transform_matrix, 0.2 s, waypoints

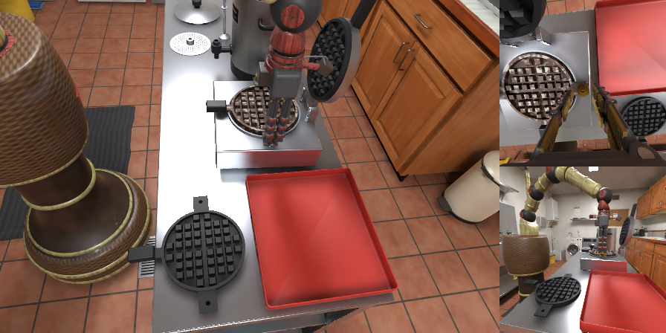R 633 -418 946, 1 0 -100, -31 -95 0, 43. Camera 361 -826 1445, 29 51 -81, 92 -39 8
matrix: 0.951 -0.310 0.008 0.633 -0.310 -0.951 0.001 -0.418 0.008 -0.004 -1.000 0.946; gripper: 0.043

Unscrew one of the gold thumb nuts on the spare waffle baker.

matrix: 0.951 -0.311 0.009 0.634 -0.311 -0.951 0.001 -0.419 0.008 -0.003 -1.000 0.932; gripper: 0.038
